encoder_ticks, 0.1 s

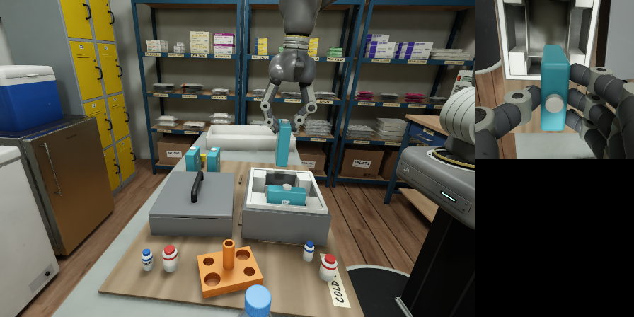R joints 8 2 -9 118 -17 68 -28, 470 -119 258, 5 1 -100, 99 -15 5, 24, tips 0 -26 176, 30 22 178, 0 22 178, -30 22 178. Torso joints 616. Base. Camera 620 499 418, -4 -92 -39, -100 4 2
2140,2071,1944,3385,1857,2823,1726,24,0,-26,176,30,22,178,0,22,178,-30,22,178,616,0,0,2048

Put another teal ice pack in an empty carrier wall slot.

2114,1995,1968,3462,1850,2824,1774,9,0,-7,168,30,11,175,0,11,175,-30,12,175,616,0,0,2048
